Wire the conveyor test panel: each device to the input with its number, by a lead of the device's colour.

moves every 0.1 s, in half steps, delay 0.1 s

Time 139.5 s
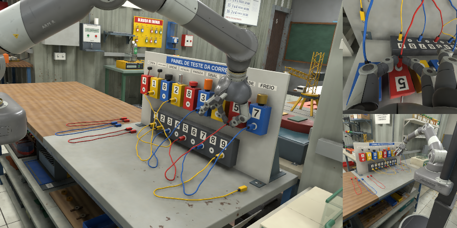C516 R554567477510591540426479565007t500485674i530600674m500515676r470595676e459476415

R508484506
R508488508500500498500
R509492510
R513496517
R514498521
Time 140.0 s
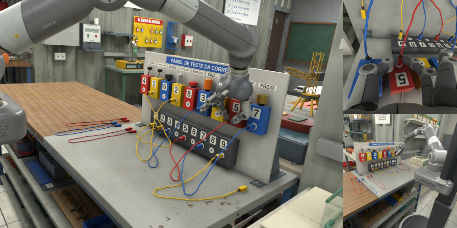C516 R555566478510592539427480565007t500485674i530600674m500515676r470595676e460477417

R513498517
hold
R511500518
hold
hold
R504500509t500515493m500476489
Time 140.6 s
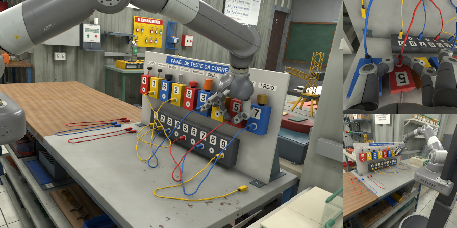C516 R555565478509592539426480564007t500485674i530600674m500515676r470595676e460478417

R499498502t500501500m500499500
R499498502t500499500m500501500
Rt500498500m500502500
R500498502t500498499
R500498500
hold
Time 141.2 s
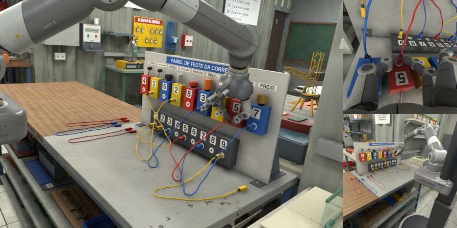C516 R555565478510591540426480564013t500482674i530600674m500518677r470595676e459477416

R497492497
R493472489
R487448483t500499501i500502499r500502499
R470428489t500497501i500512492m500502500r500516491
R451420500t500496502i500518488m500503501r500519489
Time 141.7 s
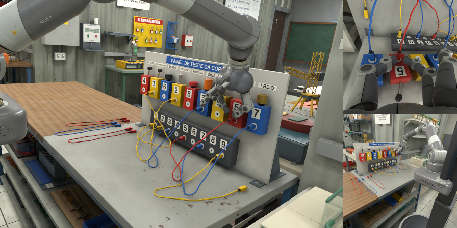C516 R552554476511591540426480565015t500480674i530604672m500518677r470599674e454469414

R431434522496500501500t500496501i500518487r500519488
R420456543494500501500t500497501i500512491m500502501r500514490
R417480563494498501500i500507494r500511492
R416494569494498501500r500507494
R418502568492500502500
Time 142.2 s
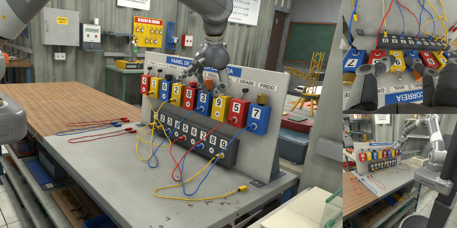C516 R530544488510593536426483565021t500477675i530622659m500521678r470623659e439454418

R418506568492500502500i500503497r500502498
R419510570492498502500
R421510570492498502500
R421510570492500500500
R420514568492500500500i500504496
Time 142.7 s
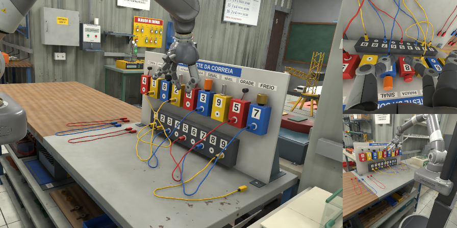C516 R508547507510595529426488566021t500477675i530622659m500521678r470625657e429448429

R420514568490498502500
R420516568490498502500
R423516569492498500500
R421516570492498500500
R420518568490500501500
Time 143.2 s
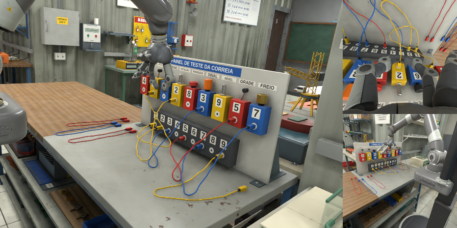C516 R485551527509598520425493566021t500477675i530622659m500521678r470625657e423447440

R420522568490500501500
R420522568492498500500
R422524565492498500500
R424528565492500502500
R424534565492500502500
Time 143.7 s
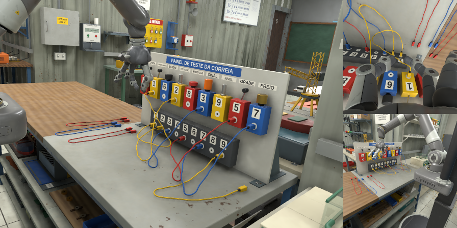C516 R464558545508599511425499566021t500477675i530622659m500521678r470625657e420450455

R428544564492498500500
R433554560492498500500
R453570551494500500500
R477586541496500499500
R498596532496500501500
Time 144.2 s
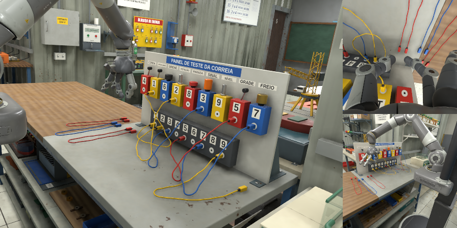C516 R449573560508600504425504566021t500477675i530622659m500521678r470625657e419459470

R513600526496500501500
R524600523498498500500
R528596520498498500500
R525578516
R519554512
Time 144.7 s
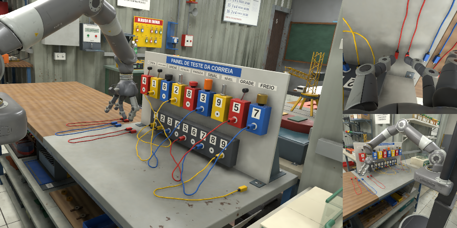C516 R454602567507600500425506565021t500477675i530622659m500521678r470625657e426481486

R511526503
hold
R501500498
hold
R502502500
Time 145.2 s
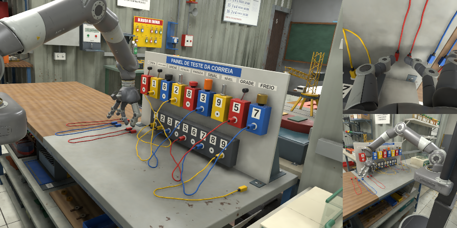C516 R455605567507600500425505565021t500477675i530622659m500521678r470625657e427484487

R508512500500492500500
R516524498500486500500
R514534497500486500500
R508536498502488500500
R502528500
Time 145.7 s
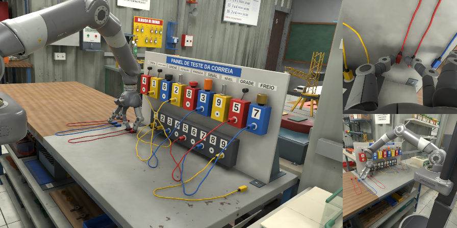C516 R458613567507600501418505557021t500477675i530622659m500521678r470625657e430488488

R500516500500498500500t500503500i500503498m500497500
R500510500t500504500m500496500
R500510500m500497501
R501510498t500504500m500497501
R505512497t500504500m500497501
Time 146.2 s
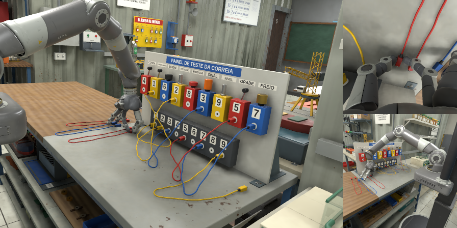C516 R457614568507600502418505556014t500480675i530624657m500518677r470625657e430489488

Rt500504500m500497501
R505514497t500504498i500499501m500493498r500499501
Rt500516493i500494505m500474489r500494505
R503508495t500527486i500493506m500459477r500493506
R494484491t500529484i500492506m500456473r500492506
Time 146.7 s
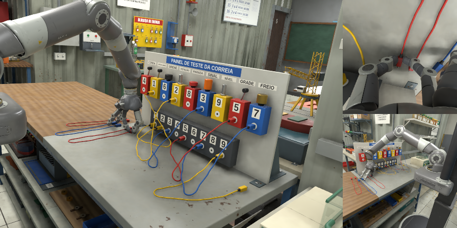C516 R458614567507600502418505557008t500484675i530620661m500515676r470620661e430489488

R482454486t500529484i500492506r500492506
R466426473i500492506r500492506
R456418456502500500500i500492505r500492505
R453428438504502499500i500492505r500492505
R455442421504502501500i500492505r500492505
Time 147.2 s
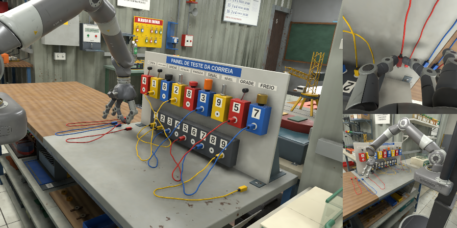C516 R449597557508600504418505557007t500485674i530608669m500515676r470608669e425469478

R461454411507502502500i500492505r500492505
R473464404509504502500i500492504r500492504
R492474397509504502500i500494503r500493503
R508480395509502502500i500495502r500494503
R527488394509504502500
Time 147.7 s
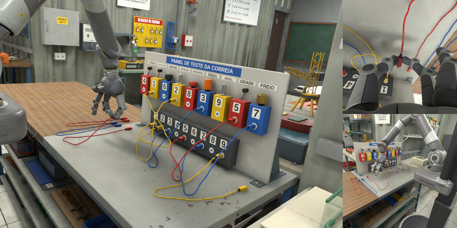C516 R443588531508599513419499559007t500485674i530597675m500515676r470597675e418449455

R538494397509504502500
R547498401511504501500
R554500406511504501500
R562502410511502501500e513490437
R567506417511502501500e515496445
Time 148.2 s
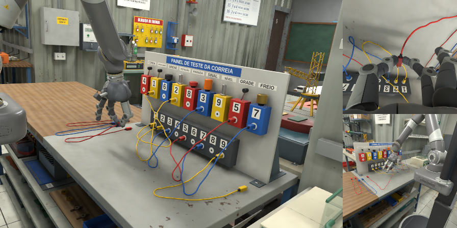C516 R457587503508597523421492561007t500485674i530596676m500515676r470595677e420443434

R578508433511504501500e535508444
R589510452510504499500
R592514495510504499500
R586516538510504499500
R579518567508504500500
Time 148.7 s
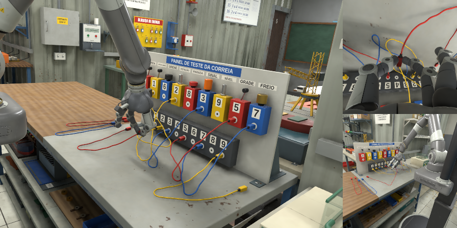C516 R478590495508594532424485563007t500485674i530596676m500515676r470595677e430448423

R571518577508502500500
R563520583510502499500
R554524589508502498500
R548536589506502499500
R540546585506502499500
